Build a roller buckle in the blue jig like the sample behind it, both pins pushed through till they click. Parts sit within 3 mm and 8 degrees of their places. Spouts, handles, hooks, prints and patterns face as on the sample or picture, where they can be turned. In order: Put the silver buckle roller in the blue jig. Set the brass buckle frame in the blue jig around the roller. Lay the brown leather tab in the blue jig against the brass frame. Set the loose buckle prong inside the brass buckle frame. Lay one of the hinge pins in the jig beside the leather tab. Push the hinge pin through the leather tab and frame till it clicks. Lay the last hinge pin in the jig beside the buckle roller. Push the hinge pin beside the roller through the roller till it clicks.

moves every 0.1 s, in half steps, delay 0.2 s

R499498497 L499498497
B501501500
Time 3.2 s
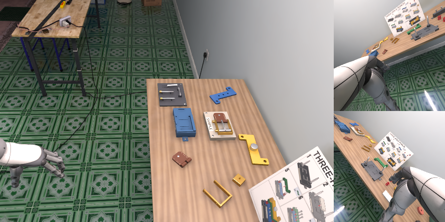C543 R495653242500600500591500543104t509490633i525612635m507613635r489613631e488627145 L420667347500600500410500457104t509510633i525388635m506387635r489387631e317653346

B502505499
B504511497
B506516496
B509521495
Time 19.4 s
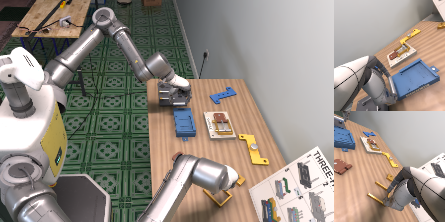C543 R559692362500600500575500566007t516534634i517567635m507547580r489543571e479658283 L529690469501600500402501483033t513484634i516418635m507452568r489454560e439628527

R499498535 L495498533500498500500t500491499 B499486497
R500498538 L493498537t500491499 B499485496
R500498538501498498500 L493496537501498498500t500491499 B499485496
R500498542 L493496539t500491499 B499484496
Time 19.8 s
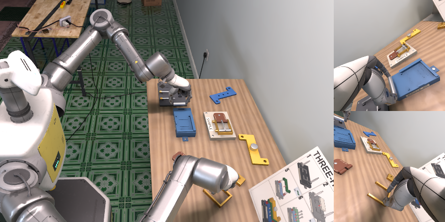C543 R559692362499600500575501566007t516534634i517567635m507547580r489543571e482658281 L529690469501600500402501482033t513484634i516418635m507452568r489454560e436629524

R499498544 L494498541500498500500t500491499 B498484496
R500498542500498500500 L494498539t500491499 B498484496
R498498541 L493498539500498500500t500491499 B499484496
R499498539 L494498539t500491499 B499484496
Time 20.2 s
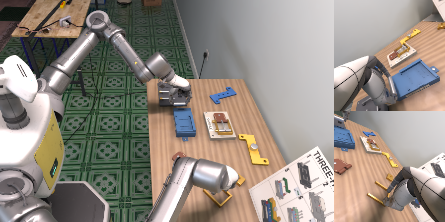C543 R559692362500600500575500566007t516534634i517567635m507547580r489543571e484658278 L529690469502600500402502483033t513484634i516418635m507452568r489454560e433630521

R502498538 L495498538502498501500t500491499 B498485496
R500496538501498498500 L494496535t500491499 B498486496
R497496534 L493496532t500491499 B499487496
R499500530500498500500 L495498529500498500500t500491499 B499488497
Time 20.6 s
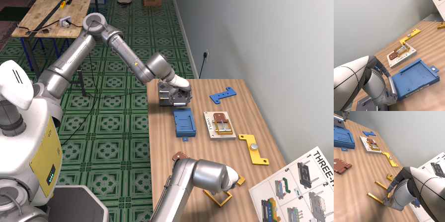C543 R559692362500600500576500566007t516534634i517567635m507547580r489543571e487659276 L529690469501600500402501482033t513484634i516418635m507452568r489454560e430630516

R500500527 L497500525t500491499 B499489498
R500498522 L496498522t500491499 B499491498
R499498517e507496514 L494496517t500491499 B500493498
R498498514 L496496513t500491499 B500494498
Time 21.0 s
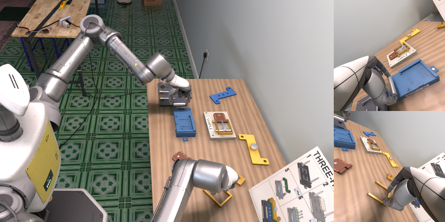C543 R559692362500600500575500566007t516534634i517567635m507547580r489543571e488659275 L529691468501600500402501482033t513484634i516418635m507452568r489454560e428631513

R497498510 L497498510t500491499 B500496499
R498498504 Lt500491499
Lt500491499
Lt500491499
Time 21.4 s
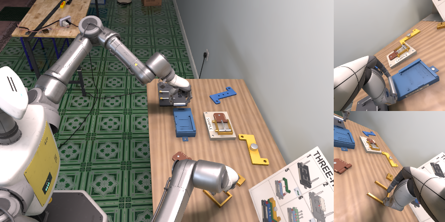C543 R559692361500600500576500565007t516534634i517567635m507547580r489543571e489658274 L529690468501600500402501483033t513484634i516418635m507452568r489454560e427632511

Lt500491499
Lt500491499
Lt500491499
Lt500491499
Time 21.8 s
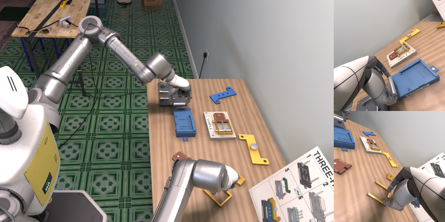C543 R559692362500600500576500565007t516534634i517567635m507547580r489543571e489658274 L529690469501600500402501483033t513484634i516418635m507452568r489454560e427632511

Lt500491499
Lt500491499
Lt500491499
Lt500491499
L499498493498500499500t500491499
L500498487496500500500t500491499
L502498472489500499500t500491499e508486488
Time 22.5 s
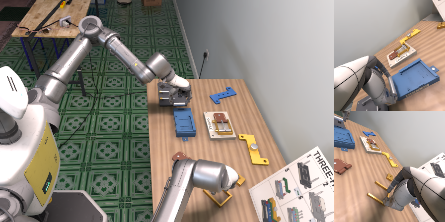C543 R559692362500600500576500565007t516534634i517567635m507547580r489543571e489658274 L529690469501600500402501483033t513484634i516418635m507452568r489454560e427632511

L505496453483502499500t500491499e511476481
L508498433475502497500t500491499e517472475
L510500418469502496500t500491499e522468468
L510510423470502497500t500491499e523470467
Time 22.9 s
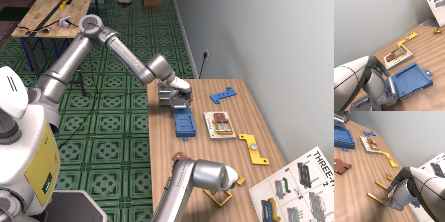C543 R559692362500600500576500565007t516534634i517567635m507547580r489543571e489658274 L530691462502600492401500483033t513484634i516418635m507452568r489454560e428629509

L506524441477502498500t500491499e525482472
L502532463486502498500t500491499e520498485
L499528484t500491499
L498518495498500499500t500491499
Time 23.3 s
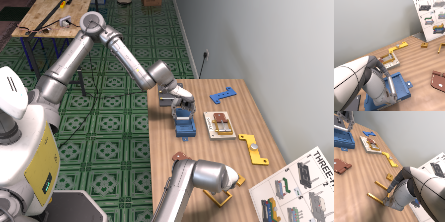C543 R559692361500600500576500565007t516534634i517567635m507547580r489543571e489658274 L533693446503596473401499485033t513484634i516418635m507452568r489454560e432623503

Lt500491499
Lt500491499
Lt500491499
Lt500491499
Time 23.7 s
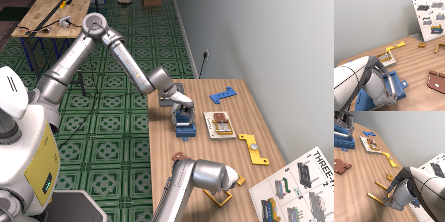C543 R559692362500600500576500565007t516534634i517567635m507547580r489543571e489658274 L533698444504595470401499485033t513484634i516418635m507452568r489454560e433624503

Lt500491499
Lt500491499
Lt500491499
Lt500491499
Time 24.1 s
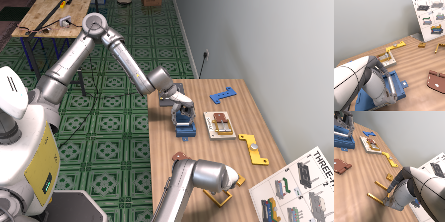C543 R559692362500600500576500565007t516534634i517567635m507547580r489543571e489658274 L533698444504595470401499485033t513484634i516418635m507452568r489454560e433624503

Lt500491499
L498498499t500491499
L498500499t500491499
L498504499499500497500t500491499
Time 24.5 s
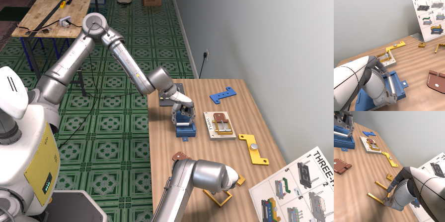C543 R559692362500600500576500565007t516534634i517567635m507547580r489543571e489658274 L533698444504595470401499485033t513484634i516418635m507452568r489454560e433624503

L499508497t500491499
L498512499t500491499
L498510499t500491499e510494489
L498508499t500491499e509488486
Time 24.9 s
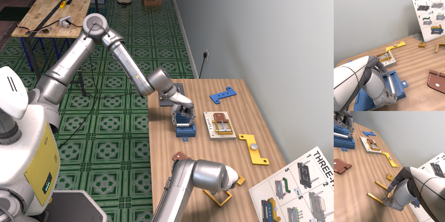C543 R559692362500600500576500565007t516534634i517567635m507547580r489543571e489658274 L533699444505595469401500485033t513484634i516418635m507452568r489454560e433625503

L497504496t500491499e507492490
L496502498t500491499
L498500499t500491499
Lt500491499
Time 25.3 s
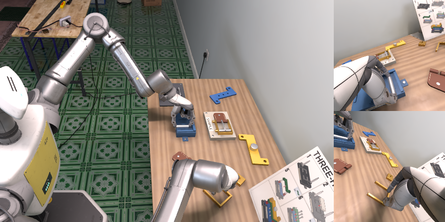C543 R559692362500600500576500565007t516534634i517567635m507547580r489543571e489658274 L533701444505595469401500485033t513484634i516418635m507452568r489454560e434624502

Lt500491499
Lt500491499
Lt500491499
R498502499 Lt500495500i501504500
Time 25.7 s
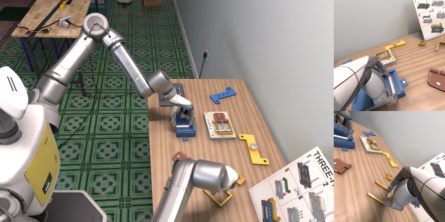C543 R559692362500600500576500565007t516534634i517567635m507547580r489543571e489658274 L533702444505595469401500485033t513484634i516418635m507452568r489454560e434624502

R499510497 Lt500501500i500501500
R499526497 L498492499i500499500
R499540497 L498482499
R498542499 L499466497t500501500i500499500
